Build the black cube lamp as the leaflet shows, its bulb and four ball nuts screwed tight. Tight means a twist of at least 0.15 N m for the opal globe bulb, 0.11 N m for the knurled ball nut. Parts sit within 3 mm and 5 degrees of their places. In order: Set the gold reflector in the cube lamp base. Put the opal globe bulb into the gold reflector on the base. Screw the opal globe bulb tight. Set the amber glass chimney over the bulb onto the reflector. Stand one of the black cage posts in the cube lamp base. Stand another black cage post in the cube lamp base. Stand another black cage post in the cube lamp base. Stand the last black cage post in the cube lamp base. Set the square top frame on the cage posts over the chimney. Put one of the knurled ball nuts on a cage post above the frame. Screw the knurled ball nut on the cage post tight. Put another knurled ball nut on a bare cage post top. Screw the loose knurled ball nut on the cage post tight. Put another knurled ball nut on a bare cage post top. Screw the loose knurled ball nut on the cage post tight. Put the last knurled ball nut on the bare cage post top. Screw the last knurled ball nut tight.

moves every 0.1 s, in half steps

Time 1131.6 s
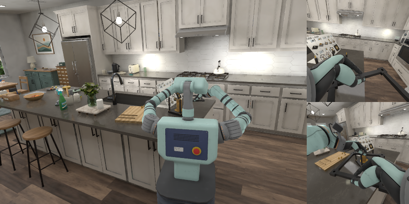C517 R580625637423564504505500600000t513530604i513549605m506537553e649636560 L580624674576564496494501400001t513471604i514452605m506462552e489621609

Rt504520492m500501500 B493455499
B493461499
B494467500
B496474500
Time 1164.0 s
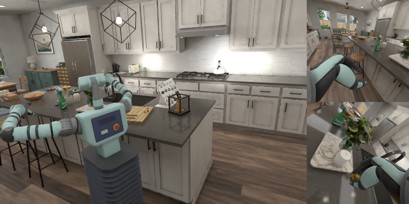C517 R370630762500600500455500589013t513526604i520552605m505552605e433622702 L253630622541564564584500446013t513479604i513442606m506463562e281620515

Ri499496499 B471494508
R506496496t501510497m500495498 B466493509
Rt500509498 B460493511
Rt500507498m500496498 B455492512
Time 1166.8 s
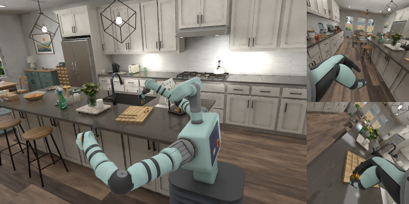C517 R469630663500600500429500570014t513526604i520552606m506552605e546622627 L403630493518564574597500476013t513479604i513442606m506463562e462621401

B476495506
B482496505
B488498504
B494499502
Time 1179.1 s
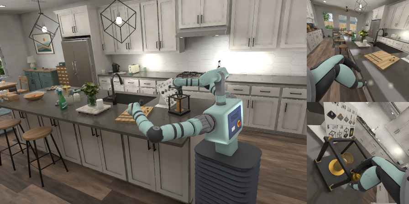C517 R558642721500600500545500589024t512521604i520558605m506558605e620604684 L458630595536564568588500453013t513479604i513442606m506463562e496620490

R504498498498428500500
R506496500500410500500
R506496500500402502500
R504496500500400502500
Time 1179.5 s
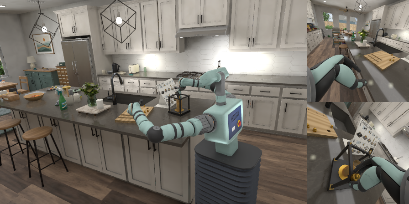C517 R558642721500600500479500598024t512521604i520558605m506558605e634611688 L459630595536564568588500453013t513479604i513442606m506463562e496620490

R504498500500400502500
R502498500500402502500
R502496500500402502500
R502498500500402500500
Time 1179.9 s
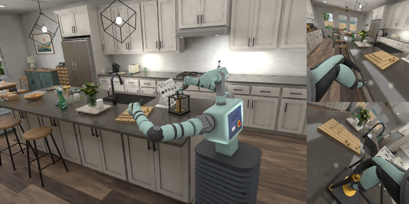C517 R558642721501600500418501558024t512521604i520558605m506558605e645618689 L459630595536564568588500453013t513479604i513442606m506463562e496620490

R504498502500402502500
R502498500500402502500
R502498500500402500500
R500498498500402500500t500505500i500495500m500496500
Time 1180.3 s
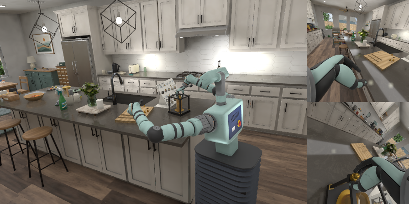C517 R558642721500600500401500487024t512521604i520558605m506558605e640623689 L459630595536564568588500453013t513479604i513442606m506463562e496620490

R500498498500402500500
R500498498500420500500i500495500m500496500
R500496496502452500500t500501500i500499500m500499500
R502496496502486498500t501505498i499497499m500498499
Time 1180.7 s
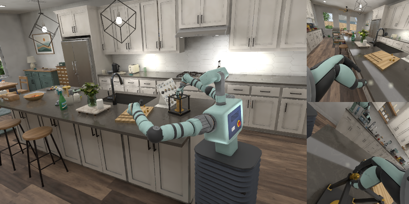C517 R558642721499600500418499442016t513525604i520553605m506554605e624620687 L458630595536564568588500453013t513479604i513442606m506463562e496620490

R504496496500510498500t501510497i499495498m499496498
R506496498500540498500t501511497
R504496498500574498500i499494498m500496499
R504496498500594500500
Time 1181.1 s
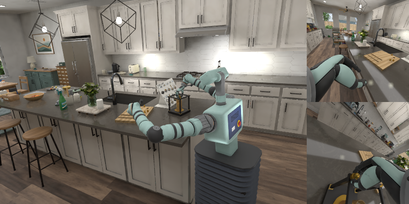C517 R558642721501600500402501478013t512527604i520553605m505552604e633622689 L459630595536564568588500453013t513479604i513442606m506463562e496620490

R504496496500600502500
R502496496500600502500
R500496496500600502500
R498496496500602502500
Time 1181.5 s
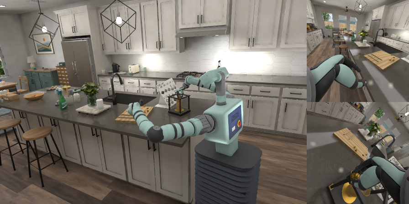C517 R558642721501600499414501551013t512527604i520553605m506552604e646619689 L459630595536564568588500453013t513479604i513442606m506463562e496620490

R500496498500602502500
R500496498500600500500
R500496498500602500500
R500496498502602500500
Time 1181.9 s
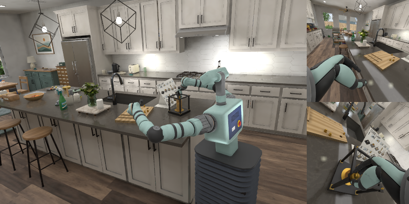C517 R558642721500600499473501596013t512527604i520553605m506552604e640613688 L459630595536564568588500453013t513479604i513442606m506463562e496620490

R500496500502602500500
R500496500502602498500
R500498498500602498500
R502496498502582498500t502505499i500497499m500498499e423458471 Le498502502
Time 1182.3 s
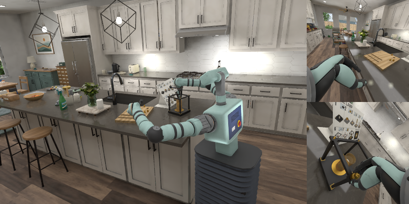C517 R558642721499600499545501589013t512527604i520553605m506552604e623605685 L459630595536564568588500453013t513479604i513442606m506463562e496620490

R502494500502548498500t501500500i500500501m500500501
R504494500502516500500t500499500i500501500m500501500e480482489
R504496500502490500500t500499500i500502500m500502500 Le498506504
R506498500500460500500t500498500i500502500m500502500
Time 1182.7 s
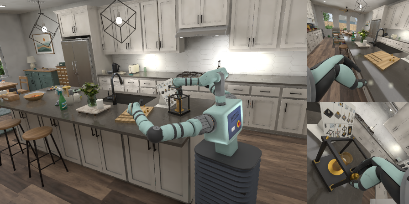C517 R558642721500600500550500587016t512525604i520554605m506553604e619601682 L458630595536564568588500453013t513479604i513442606m506463562e496620490

R504500500500428500500t500498500i500503500m500503500
R504496500500408500500t500498500
R506496500500400500500t500498500m500502500
R506496500500400502500
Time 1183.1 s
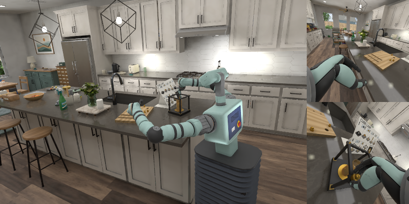C517 R558642721501600500483500599021t511523604i520557605m506556605e634608687 L459630595536564568588500453013t513479604i513442606m506463562e496621490

R504496500500400502500t501498500i500501500m500502500
R502496500500398502500
R502498500500398502500
R502498500500400502500t501499500
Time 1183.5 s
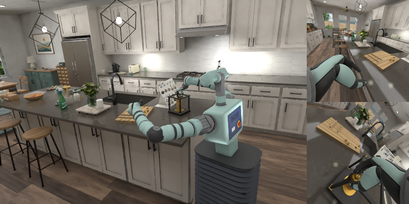C517 R558642721501600500420501560024t512521604i520558605m506558605e646614688 L459630595536564568588500453013t513479604i513442606m506463562e496621490

R504498502500400502500
R502498500498400502500
R502498500498400500500
R500498500500400500500t500504500i500495500m500496500
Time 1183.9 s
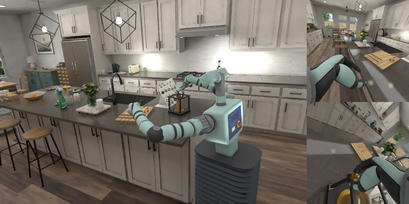C517 R558642721501600500401501488024t513521604i520558605m506558605e641620689 L459630595536564568588500453013t513479604i513442606m506463562e496621490

R500498498500400502500
R500498496500418500500i500495500
R500498496502452500500t500503501m500497501
R502496496502486498500t500501500m499500500
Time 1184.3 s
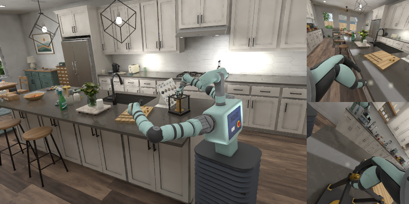C517 R558642721499600500418499443016t513524605i520553605m506553605e625619688 L458630595536564568588500453013t513479604i513442606m506463562e496621490

R504496496500510498500t500506498i499497499m500498499
R504496498500540498500t500505498m500499499
R504498500500574500500i499496499m500498500
R504496498500594500500t501504499m500498500
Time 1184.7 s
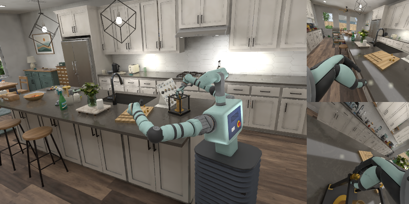C517 R558642721501600500402501478014t512526604i520552605m505553605e634621689 L459630595536564568588500453013t513479604i513442606m506463562e496621490

R504496496500600502500t502506499i499495499m500497499
R502498496500600502500t502507499
R500496498500600502500t503508498i499495499m500497499
R500496498500600502500t503510497i499494498
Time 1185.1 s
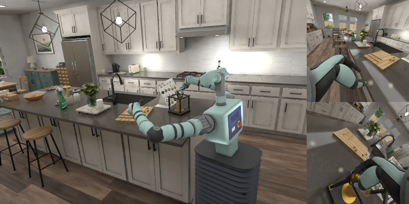C517 R558642721501600500414501551013t512526604i520552606m505552604e646617689 L459630595536564568588500453013t513479604i513442606m506463562e496621490

R500498498500600502500t503511497m500496499
R500498498500602502500t502510497
R500496498500602500500
R500498498500602500500
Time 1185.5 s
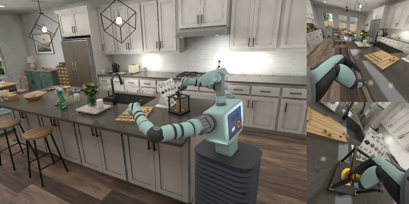C517 R558642721500600499473501596013t512527604i520552605m506552605e640611688 L459630595536564568588500453013t513479604i513442606m506463562e496621490

R500498498500602500500
R502498498500600498500
R502498500500600496500
R500496500502582498500t502505499i500497499m500498499
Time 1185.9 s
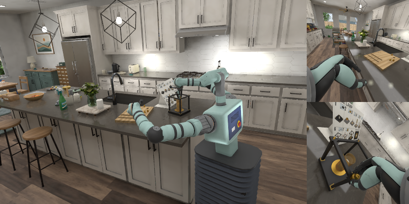C517 R558642721499600499545501589013t512527604i520552605m506552605e623604685 L459630595536564568588500453013t513479604i513442606m506463562e496621490

R500496498502548498500t500501500i500500501m500500501e447474478
R504496498502522498500t500499500i500501500m500501500
Rt500498500i499502500m500502500
Rt500498499i500502499m500502499
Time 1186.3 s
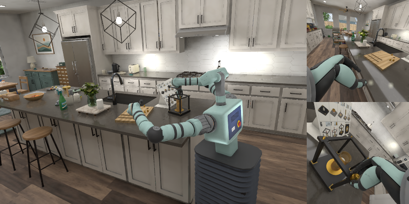C517 R558642721500600501558500581017t511525604i520554606m506553605e617600682 L459630595536564568588500453013t513479604i513442606m506463562e496621490

Rt500497500i500503500m500503500
Ri500503500m500503500
Rt501498500i500503500m500503500
Rt501498500m500502500
R504498498500494500500
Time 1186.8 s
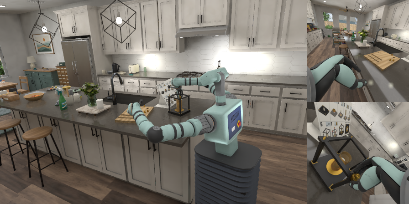C517 R558642721500600501558499581023t512522604i520557605m506557605e617600682 L458630595536564568588500453013t513479604i513442606m506463562e496621490

R504498500500484500500
R504498500498460502500
R504498500498426502500
R504496500500406500500
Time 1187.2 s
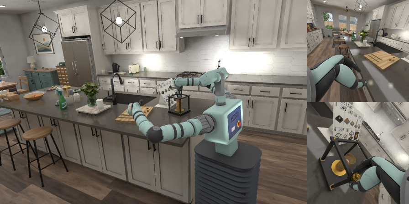C517 R558642721500600499529501596024t512521604i520558605m506558605e625603685 L458630595536564568588500453013t513479604i513442606m506463562e496621490

R506496500502400500500
R504496500500398502500
R504496498500398502500
R504498500500398502500
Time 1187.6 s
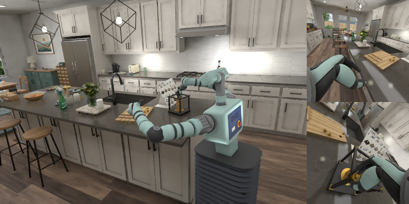C517 R558642721501600500455500590024t512521604i520558605m506558605e642611688 L459630595536564568588500453013t513479604i513442606m506463562e496621490

R502498500500398502500
R502496500500398502500
R502496500500398502500
R502498500498398502500
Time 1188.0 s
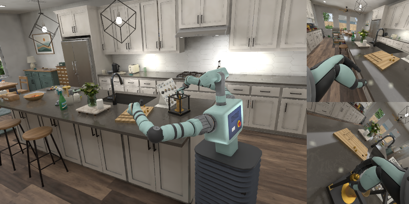C517 R558642721501600501406501533024t512521604i520558605m506558605e646617689 L459630595536564568588500453013t513479604i513442606m506463562e496621490

R502498500498398500500
R500498500500398500500t500504500i500495500m500496500
R500498498500398500500
R500498496500418500500i500495500m500496500
